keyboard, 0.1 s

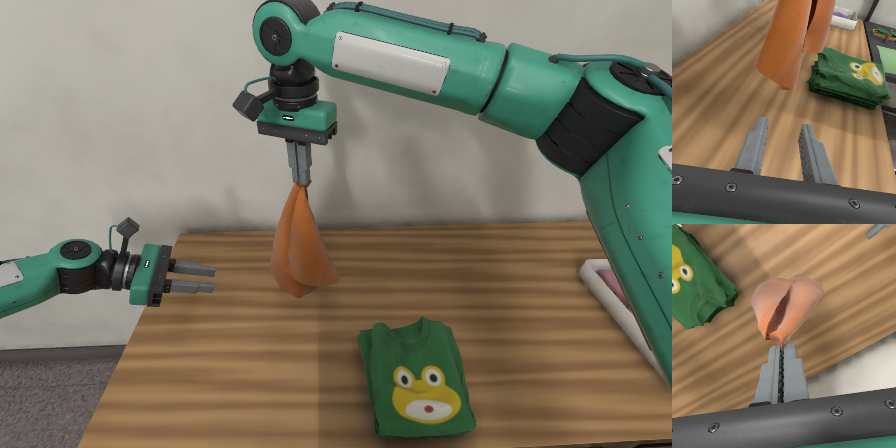R -57 284 458, 0 100 -1, -93 1 37, 2. L -249 488 406, 89 41 21, 23 0 -97, 30. Base. Head -3 40. Camera 1441, 0 65 76, 100 0 0

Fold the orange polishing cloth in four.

R> a1 q2 x2
